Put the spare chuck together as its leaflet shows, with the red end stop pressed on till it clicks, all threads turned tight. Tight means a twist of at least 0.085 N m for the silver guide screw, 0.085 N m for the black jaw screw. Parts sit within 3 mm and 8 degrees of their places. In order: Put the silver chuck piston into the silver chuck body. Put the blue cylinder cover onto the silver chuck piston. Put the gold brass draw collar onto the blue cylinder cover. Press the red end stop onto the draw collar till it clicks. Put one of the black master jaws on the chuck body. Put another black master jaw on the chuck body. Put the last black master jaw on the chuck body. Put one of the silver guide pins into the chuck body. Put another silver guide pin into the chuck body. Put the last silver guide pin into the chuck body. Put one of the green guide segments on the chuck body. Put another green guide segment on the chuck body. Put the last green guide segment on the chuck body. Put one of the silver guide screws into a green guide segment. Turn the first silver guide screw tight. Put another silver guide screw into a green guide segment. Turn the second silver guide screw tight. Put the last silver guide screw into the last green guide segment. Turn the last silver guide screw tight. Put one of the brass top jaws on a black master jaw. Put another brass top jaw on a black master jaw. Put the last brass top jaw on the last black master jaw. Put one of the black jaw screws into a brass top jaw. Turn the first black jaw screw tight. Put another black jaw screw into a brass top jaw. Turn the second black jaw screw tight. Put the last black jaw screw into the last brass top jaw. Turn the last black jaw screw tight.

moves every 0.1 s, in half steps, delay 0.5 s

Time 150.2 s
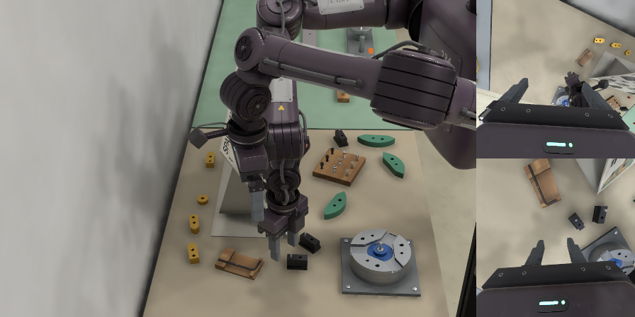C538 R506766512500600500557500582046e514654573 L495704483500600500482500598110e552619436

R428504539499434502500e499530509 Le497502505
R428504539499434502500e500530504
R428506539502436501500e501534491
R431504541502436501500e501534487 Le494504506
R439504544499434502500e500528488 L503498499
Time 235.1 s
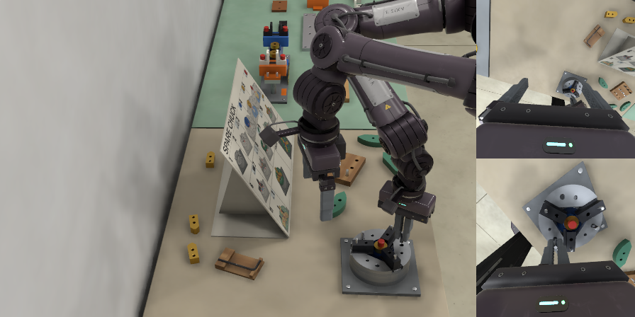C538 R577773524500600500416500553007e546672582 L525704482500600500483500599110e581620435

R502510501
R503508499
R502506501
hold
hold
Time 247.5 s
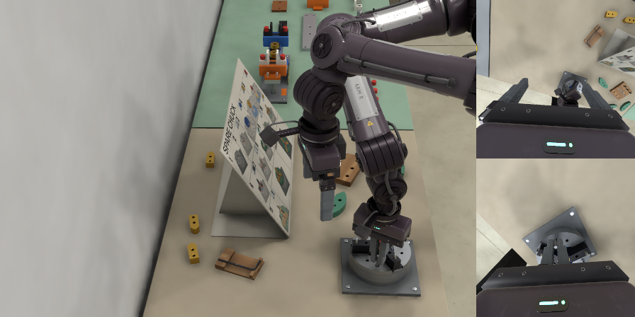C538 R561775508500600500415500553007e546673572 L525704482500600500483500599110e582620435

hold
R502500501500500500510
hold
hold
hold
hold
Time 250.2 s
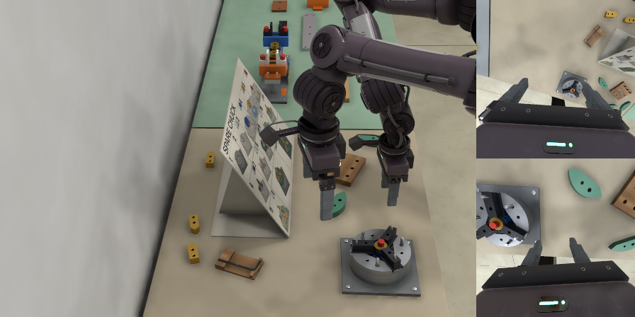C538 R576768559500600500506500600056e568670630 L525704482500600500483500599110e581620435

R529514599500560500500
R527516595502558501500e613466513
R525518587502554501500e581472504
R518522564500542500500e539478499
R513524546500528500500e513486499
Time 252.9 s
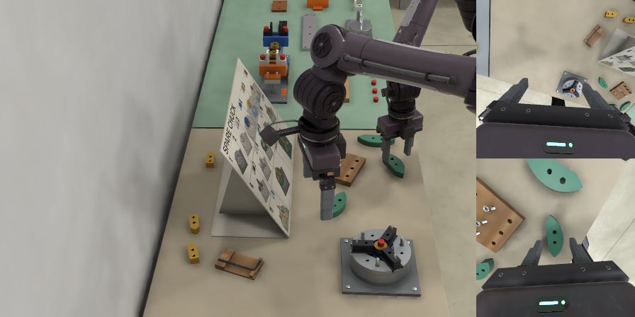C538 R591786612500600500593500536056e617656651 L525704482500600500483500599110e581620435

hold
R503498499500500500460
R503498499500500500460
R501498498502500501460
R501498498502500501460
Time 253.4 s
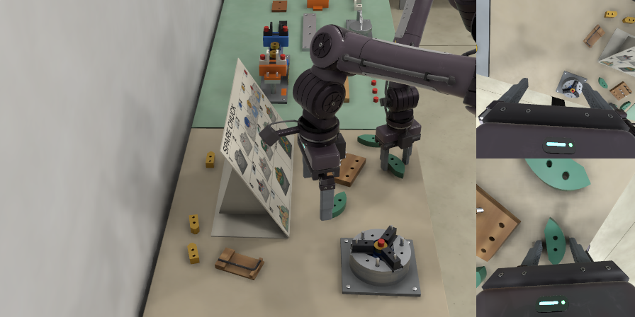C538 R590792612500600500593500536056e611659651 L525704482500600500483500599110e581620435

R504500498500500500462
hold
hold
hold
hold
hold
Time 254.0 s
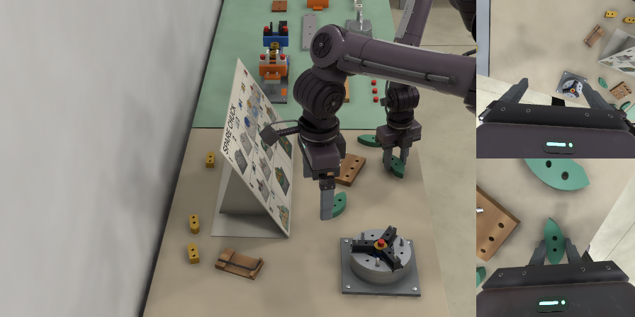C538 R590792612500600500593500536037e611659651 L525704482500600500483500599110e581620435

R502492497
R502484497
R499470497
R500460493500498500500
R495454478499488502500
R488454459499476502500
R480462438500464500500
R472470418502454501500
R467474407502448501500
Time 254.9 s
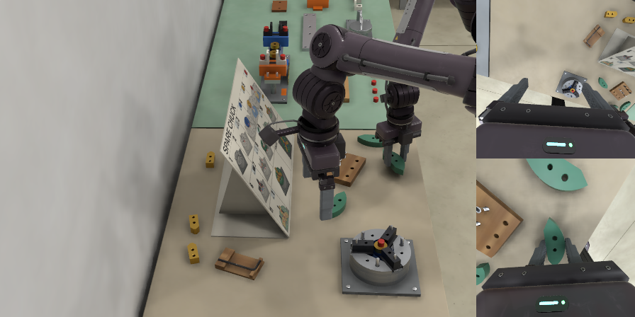C538 R590787612500600500593500536037e614658651 L525704482500600500483500599110e581620435

R465474402500444500500
R466474400500442500500
R469476400500442500500
R469476400500444500500
R469474400500444500500
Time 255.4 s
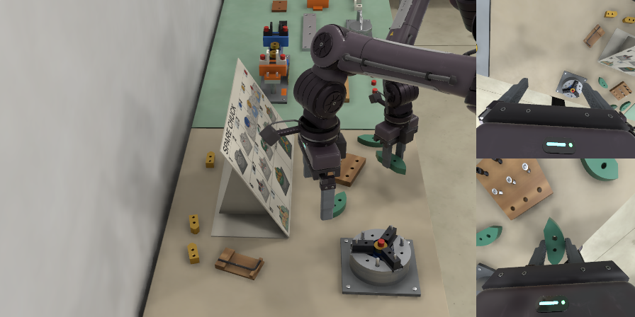C538 R583777593499600500573500568037e605661650 L525704482500600500483500599110e581620435

R468474401500444500500e396512407
R466476400500444500500e404502401
R466474400500442500500e421500400
R470476402500444500500e434492399
R472484411499450502500e449488406
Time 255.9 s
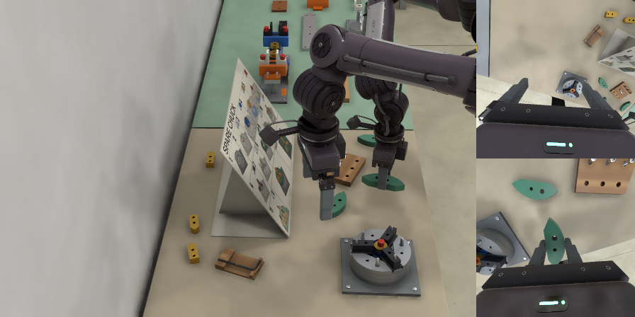C538 R574771569500600500531500595037e579671639 L525704482500600500483500599110e581620435

R476494426499458502500e465492421
R483506449499470502500e480498447
R491516470499482502500
R497518486498492499500
R501514498
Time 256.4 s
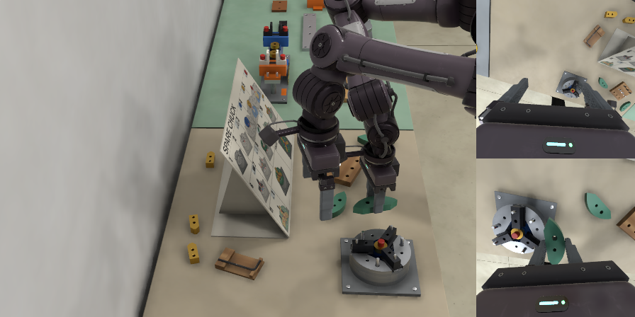C538 R563766542500600500477500597037e555672612 L525704482500600500483500599110e581620435

R503506502
hold
hold
hold
hold
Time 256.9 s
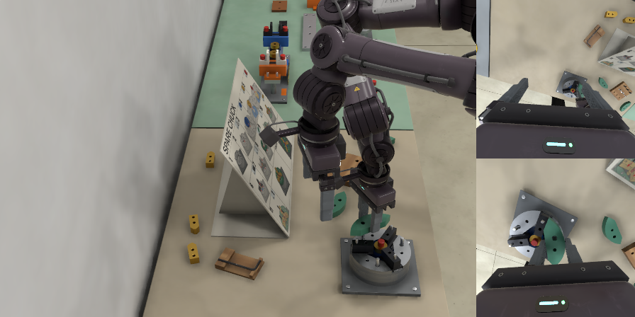C538 R560770532500600500458500591037e549673599 L525704482500600500483500599110e581620435

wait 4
R503498499501500503500
R504500500
R506502502
R503504502
R502504501
R503502499
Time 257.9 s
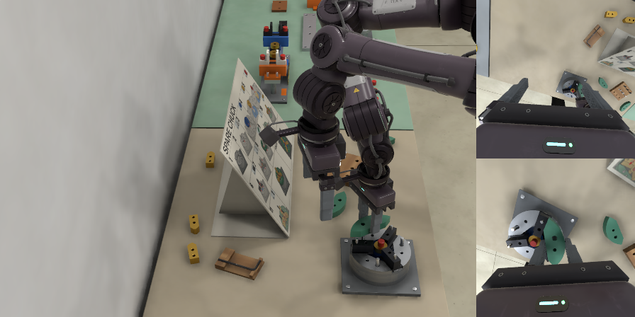C538 R559770532500600500458500591037e549673598 L525704482500600500483500599110e581620435

R503502499
R502500501
R502502501
R502504501
R503506499
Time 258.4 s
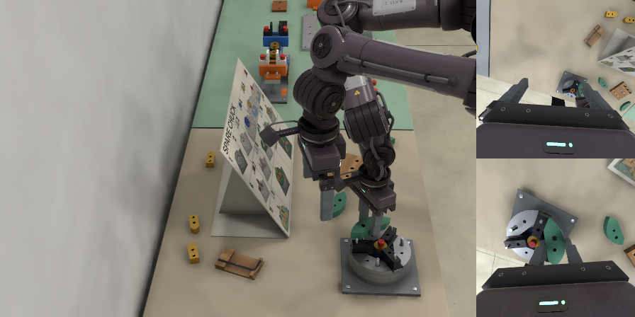C538 R560772532499600500458500591037e549674598 L525704482500600500483500599110e581620435

R503506499
R503504499
R501504498
R503504499
R503506499
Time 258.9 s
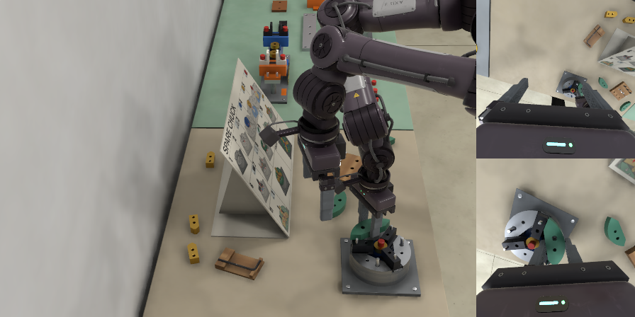C538 R560773532499600500458500591037e549674598 L525704482500600500483500599110e581620435

R503506499
R503504499
hold
R502498501
hold
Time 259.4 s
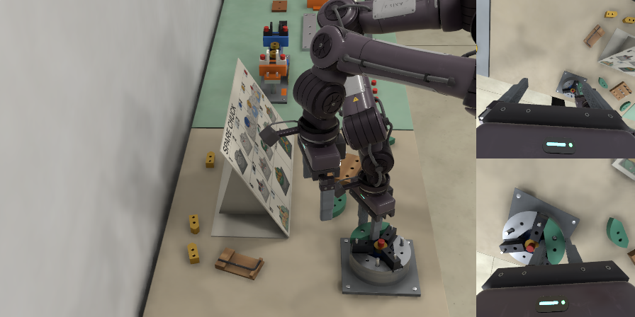C538 R560776532499600500458500591037e550676598 L525704482500600500483500599110e581620435

hold
R503500499500498500510
R503500499500498500504
hold
hold
hold
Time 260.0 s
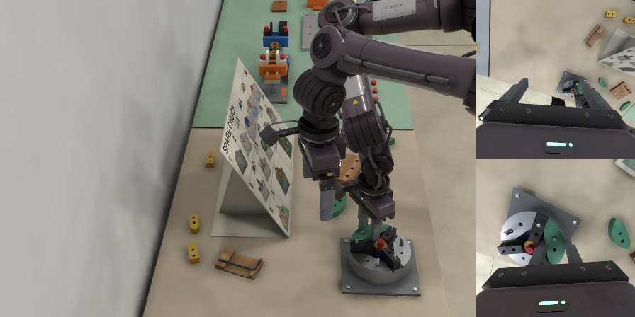C538 R560777532499600500458500591037e550677598 L525704482500600500483500599110e581620435

hold
R502496501
R502492501
R502484501
R503472499
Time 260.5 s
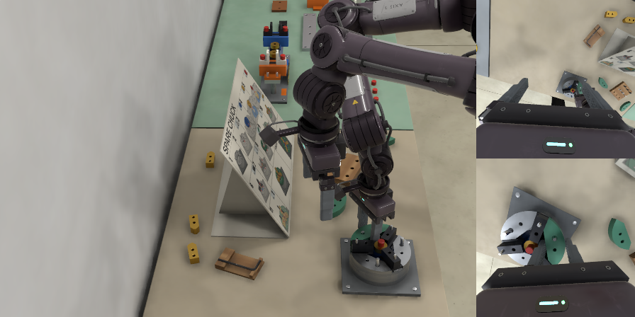C538 R560777532500600500457500590041e550677597 L525704482500600500483500599110e581620435

R503464502
R503460507500502500500
R506462520500504500514
R509472539500506500500
R514486559500510500500
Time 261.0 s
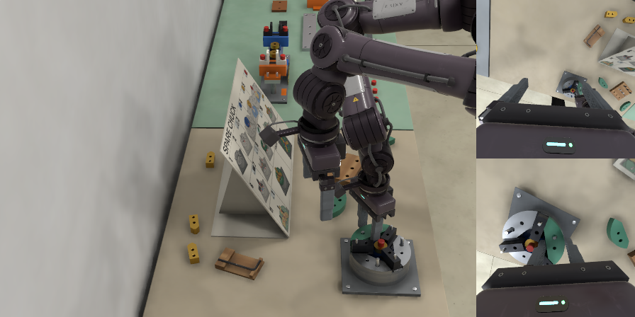C538 R560774532500600500457500590041e549675598 L525704482500600500483500599110e581620435

R518498580500512500500
R519506593500514500500
R521510597500514500500e561488591
R521510597500516500500e570482587
R521510597502516501500
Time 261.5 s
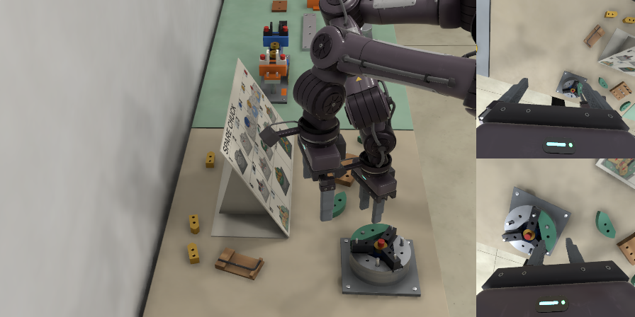C538 R562766540499600500462500593041e552670608 L525704482500600500483500599110e581620435

R520510598502516501500
R520510598500514500500
R521510597500514500500
R521510597500516500500
R520508596500516500500
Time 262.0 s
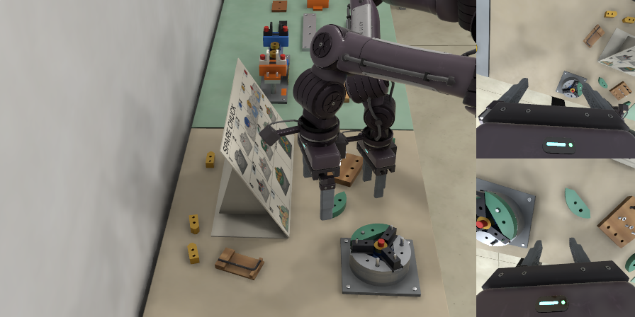C538 R567768567499600500476500597055e572667634 L525704482500600500483500599110e581620435

R521508597500516500500
R520510596500516500500
R519510597500516500500e585482509
R519508597502514501500e577488502
R521508597502514501500e563488498
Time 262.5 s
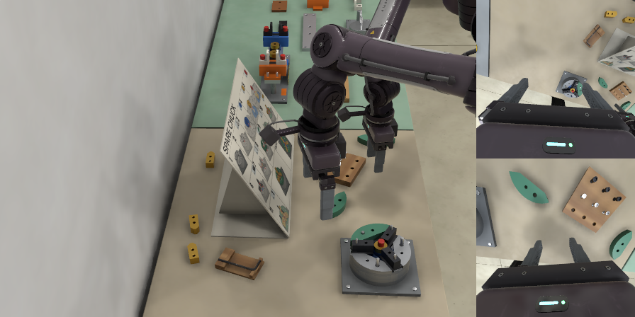C538 R573771595500600500490500600055e604661650 L525704482500600500483500599110e581620435

R522512592500516500500e545488496
R518516583500514500500e528494497
R515518569500512500500
R510520551500508500500
R508518531500504500500
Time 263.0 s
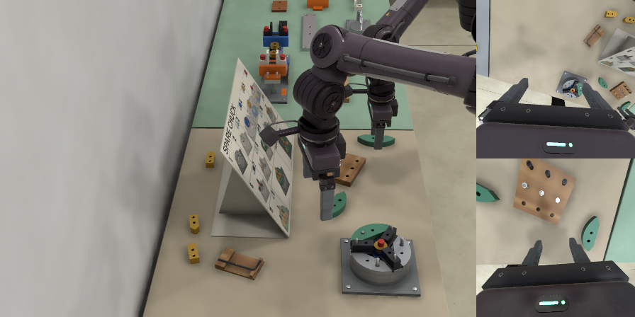C538 R578774619499600500504500600055e624656651 L525704482500600500483500599110e581620435

R506514513
R503510502
hold
hold
hold
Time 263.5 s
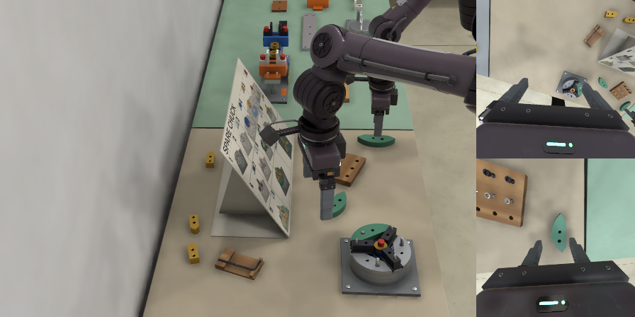C538 R582780639500600499515501599055e632654650 L525704482500600500483500599110e581620435

R501504498502502501500
R501510498
R500520500
R500528500
R501532498500502500500e454504501
R503530499e450504501
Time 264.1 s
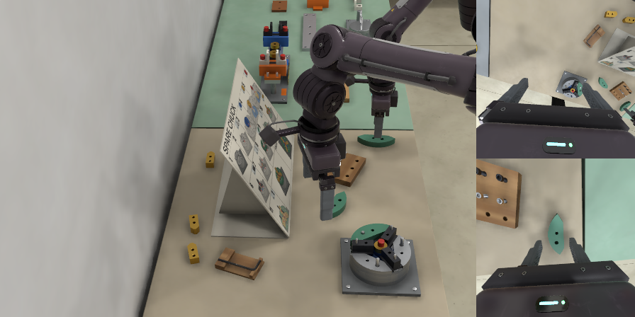C538 R582781640500600500515500599055e630655650 L525704482500600500483500599110e581620435

R502522497e464506501
R502512497e477504499
R504506498
hold
R503498499
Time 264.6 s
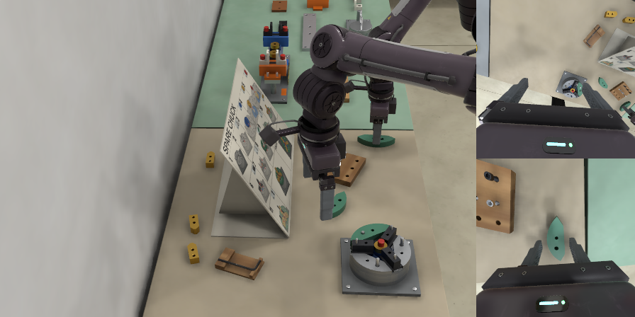C538 R582789640500600500517500599055e621656651 L525704482500600500483500599110e581620435

R503496499500500500460
R501498498500500500460
R501498498500500500460
hold
R503498499500500500460
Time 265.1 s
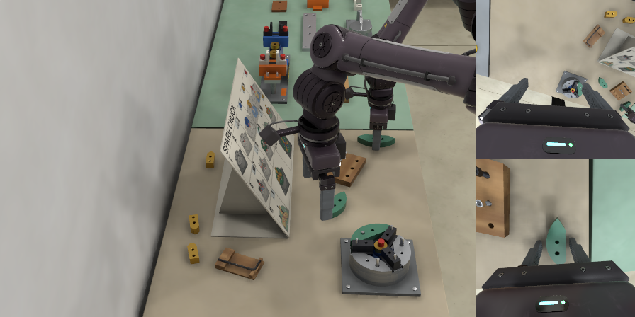C538 R582792640499600500517500599055e618656651 L525704482500600500483500599110e581620435

R503498499500500500490
R503498499500500500490
R503498499500500500490
hold
hold
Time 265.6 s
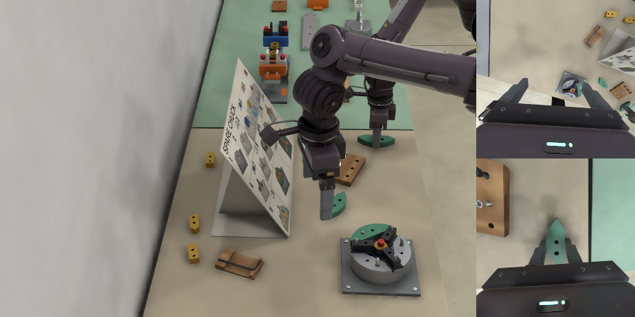C538 R582792640500600500517500599037e618656651 L525704482500600500483500599110e581620435

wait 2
R501492498
R501484498
R502470497
R502460489500496500500
R502454475500490500500
R501456458500484500500
R500466433500476500500
R500476415500468500500
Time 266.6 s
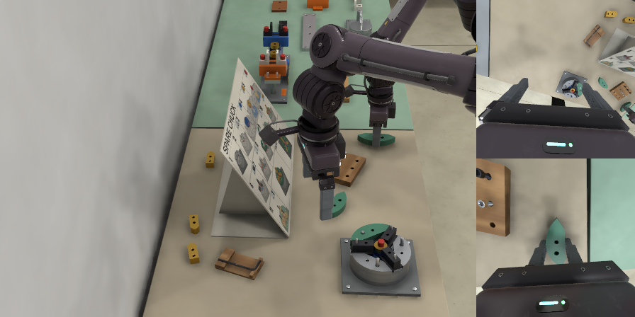C538 R582790640500600500517500599037e619656651 L525704483500600500483500599110e581620435

R499480402500462500500e470516502
R497480396500460500500e461522501
R500480393500460500500
R503482395500460500500
R500482396500460500500
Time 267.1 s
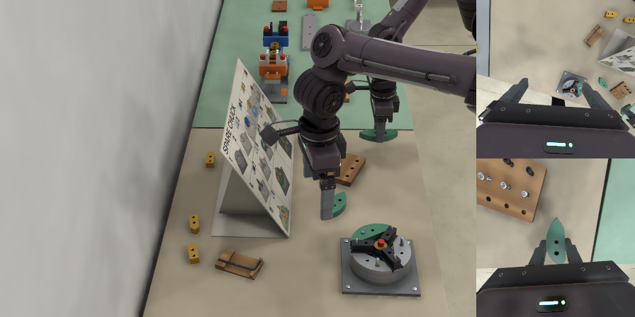C538 R581779626500600500497500600037e624652651 L525704482500600500483500599110e581620435

R500482393500458500500
R500480393500458500500
R501480394500460500500e382542451
R498482395500460500500e374538436
R498482395500460500500e377538417
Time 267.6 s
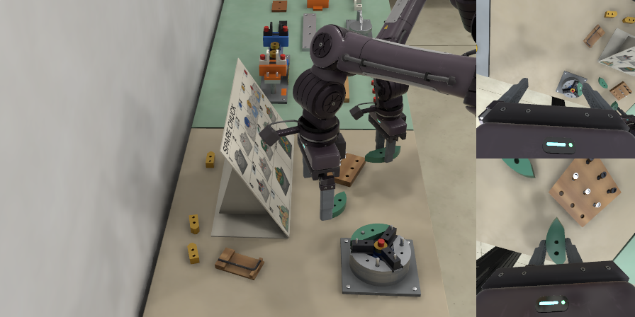C538 R580775600500600500463500593037e612658651 L525704482500600500483500599110e581620435

R501482394500460500500e385534401
R501480394500458500500
R500480393500458500500e406510380
R502482392498460499500e415482365
R501480394500460500500e429468362
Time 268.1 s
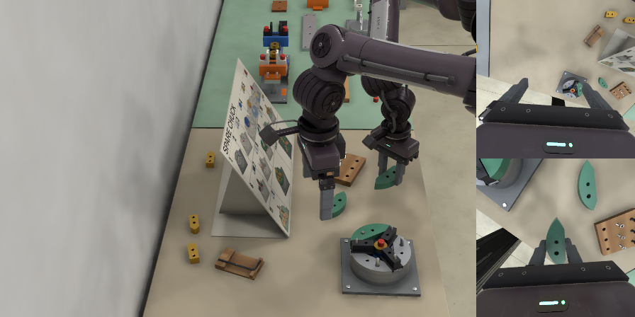C538 R579771571500600500429500571037e582669640 L525704482500600500483500599110e581620435

R501482398499460502500e450460366
R502490408499464502500e471470386
R502500423500470500500e487492413
R501510446498478499500
R501518469498486499500
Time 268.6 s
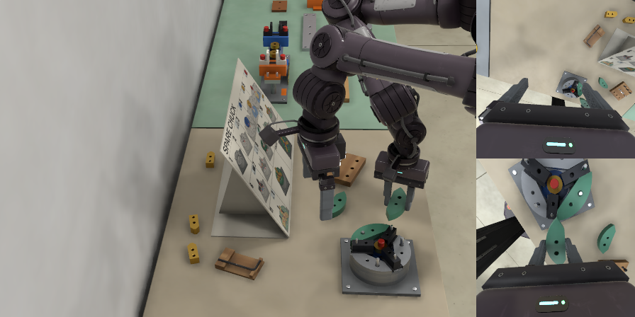C538 R578767541500600500407500538037e553674608 L525704482500600500483500599110e581620435

R501518487
R502514497
R502506501499500502500
hold
R503496502
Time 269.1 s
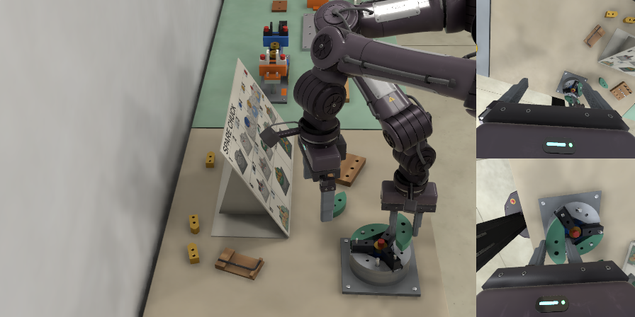C538 R577767520500600501401500510037e545669580 L525704482500600500483500599110e581620435

hold
hold
hold
hold
R502496504
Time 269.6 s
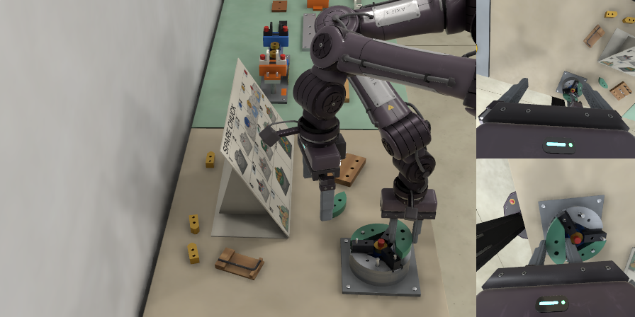C538 R577770519500600500400500509037e545671578 L525704482500600500483500599110e582620435

hold
hold
hold
R503498499
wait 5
R504498500
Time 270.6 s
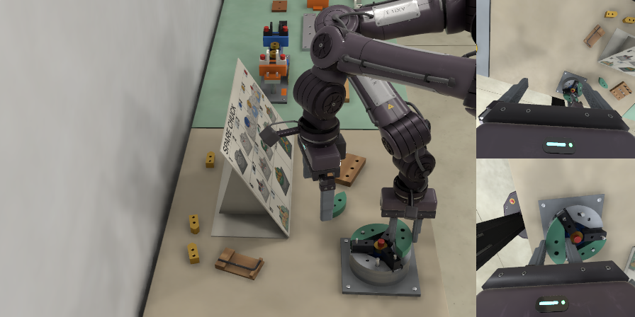C538 R577770520500600500400500509037e545671579 L525704482500600500483500599110e581620435

R504500500
R504502500
R502504501
R502504501
R502502501
R503500499
R503502499
R503504499
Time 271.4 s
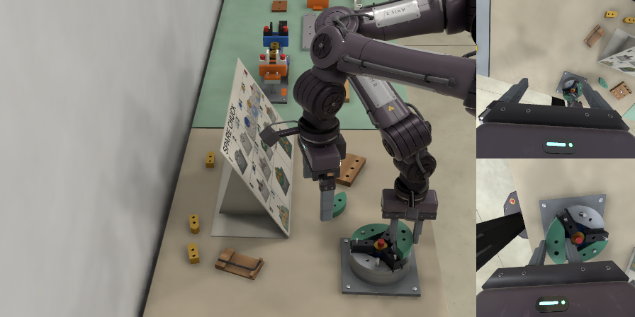C538 R577771520500600500400500509037e545672578 L525704482500600500483500599110e581620435

R502504501
R502506501
R502506501
R502506501
R502504501
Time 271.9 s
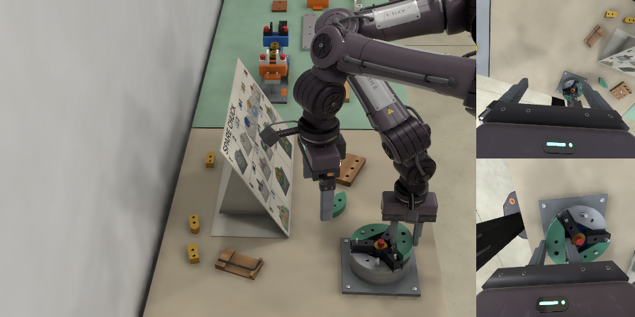C538 R577773519500600500400500509037e546673578 L525704482500600500483500599110e581620435

R502504501
R502506501
R502506501
R502504501
hold
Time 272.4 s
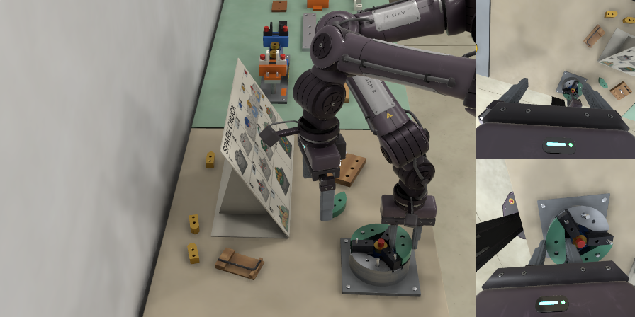C538 R577776520500600500400500509037e546675578 L525704482500600500483500599110e581620435

hold
R502500501500500500510
R502500501500500500504
hold
hold
hold
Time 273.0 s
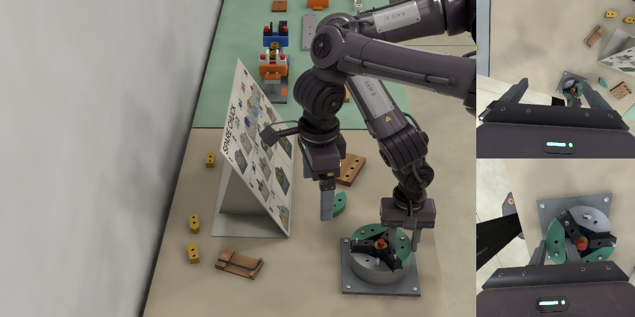C538 R577777520500600500400500509037e546675578 L525704482500600500483500599110e581620435

hold
hold
hold
R503496499
R503492499
R502484501
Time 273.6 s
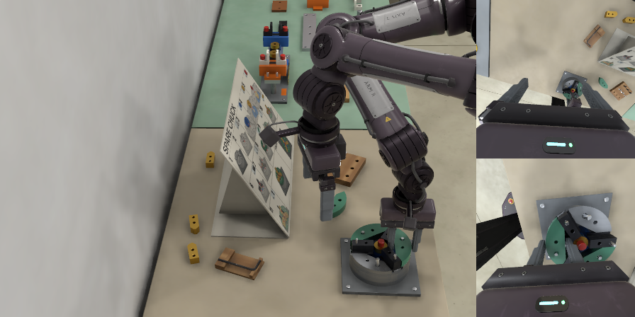C538 R577777520500600500400500509041e546676578 L525704482500600500483500599110e581620435

R502474501
R501466503
R500462507
R495462516500504500500
R485470531500508500500
R474480548500514500514
R464492565500518500500
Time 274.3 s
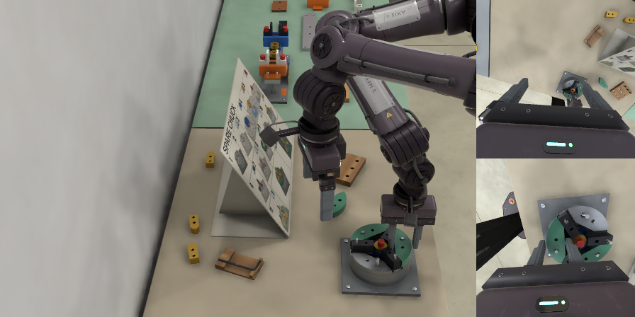C538 R577773520500600500400500509041e545673579 L525704482500600500483500599110e581620435

R456502576500520500500
R454508582500522500500
R454512582500522500500e534484588
R454518582502522501500
R454522580502524501500
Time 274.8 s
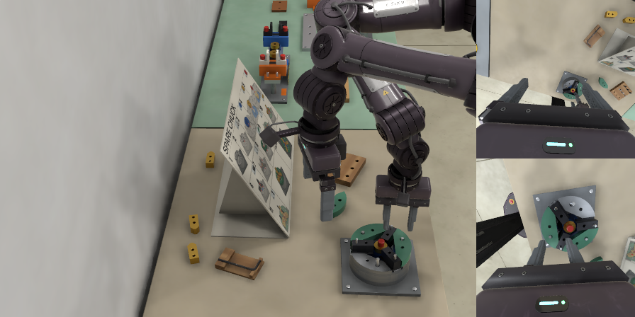C538 R573765526500600500401500515041e546668588 L525704482500600500483500599110e581620435

R454524580500524500500
R457526575500522500500
R463530569500518500500
R469532556500516500500
R477530540502512501500
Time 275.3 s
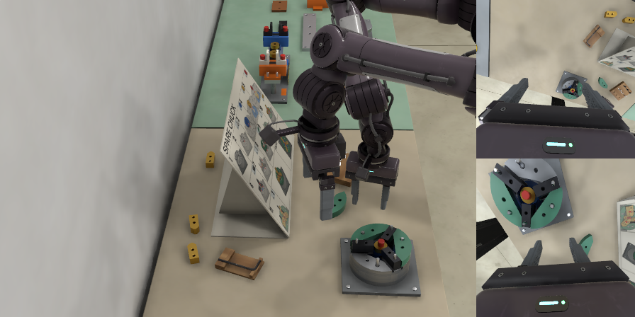C538 R559769551500600500407500538055e557664617 L525704482500600500483500599110e581620435

R488524523502506501500
R495516508
R500510500499502502500
hold
hold
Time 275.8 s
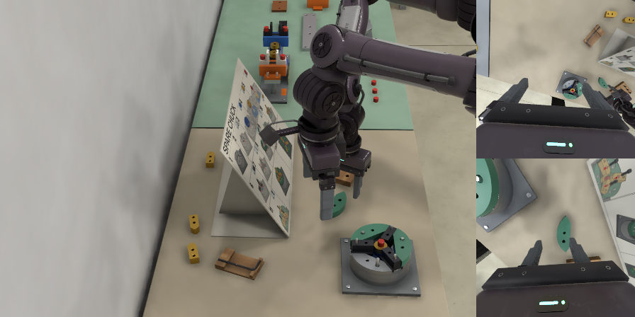C538 R548777570500600500416500554055e566665629 L525704483500600500483500599110e581620435

hold
hold
hold
R502498497
R503498495
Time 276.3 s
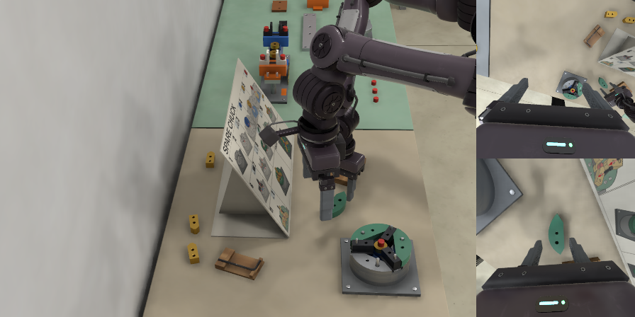C538 R547781572500600500417500556055e566666629 L525704482500600500483500599110e581620435

hold
hold
hold
R501504498
R500510500
R500520500
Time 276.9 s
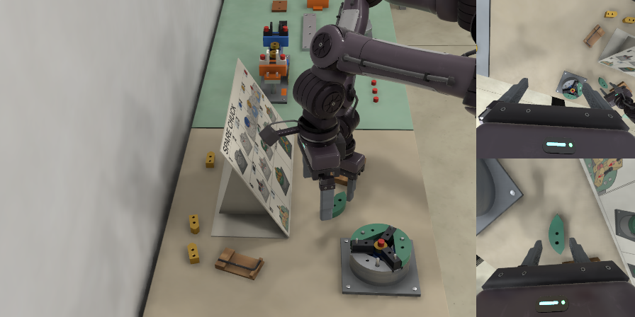C538 R547781572500600500417500556055e566666629 L525704482500600500483500599110e581620435

R500530500
R503532499e485512479
R501530498e487512482
R501522498e491510487
R503514499e495512490
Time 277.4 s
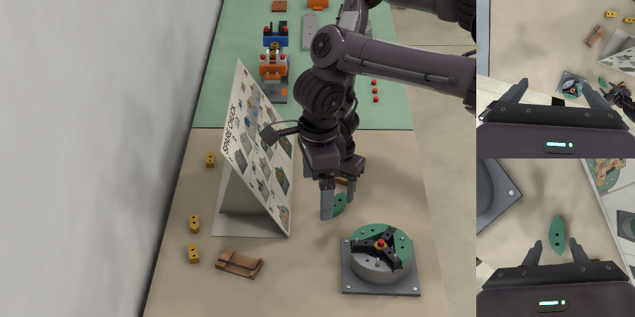C538 R547784572500600500417500556055e565668628 L525704482500600500483500599110e581620435

hold
R503500499
R503498499500500500460
R503498499500500500460
R502498497500500500460
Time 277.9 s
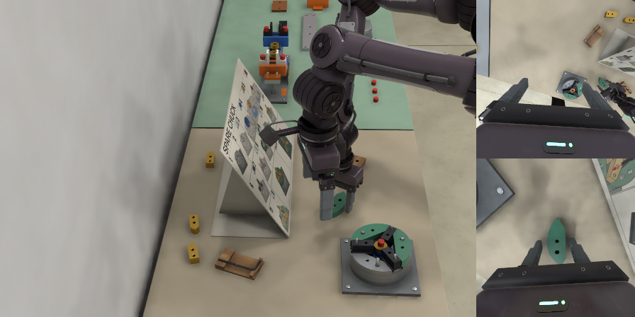C538 R547791572500600500417500556055e563670625 L525704482500600500483500599110e581620435

hold
R503498499502500501460
R503498499502500501490
R503498499500500500490
R503498499500500500490
hold
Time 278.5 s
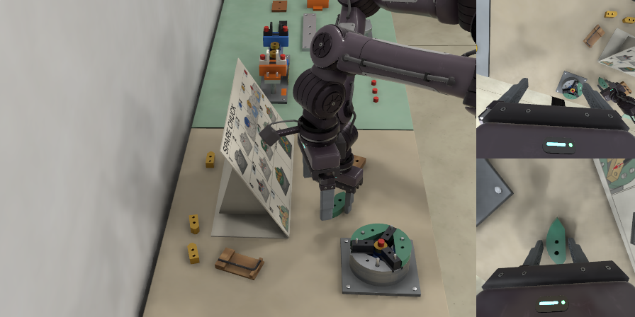C538 R547792572500600500417500556044e563671625 L525704482500600500483500599110e581620435

hold
hold
hold
R503492499
R503484499
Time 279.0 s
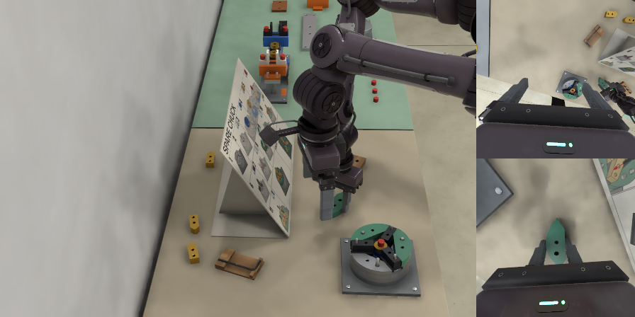C538 R547792572500600500417500556037e563671625 L525704482500600500483500599110e581620435

R502470497
R503458492500504500500
R506448480500514500500
R508446465500526500500
R513448446500540500500
R515452431500552500500
R516454423500558500500e463498450
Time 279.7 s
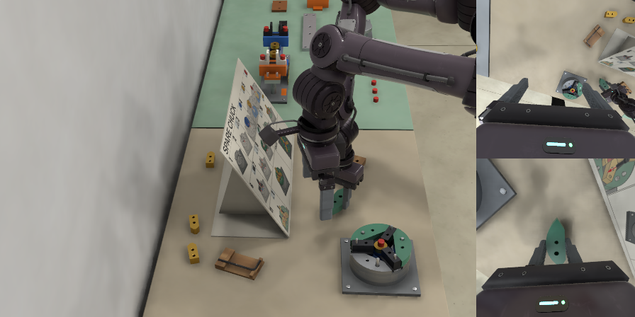C538 R547786572500600500418500557037e564669626 L525704482500600500483500599110e581620435

R518456419500562500500
R518458416502564501500
R521462416500566500500
R520470413500566500500e465508421
R521478411500564500500e464492408
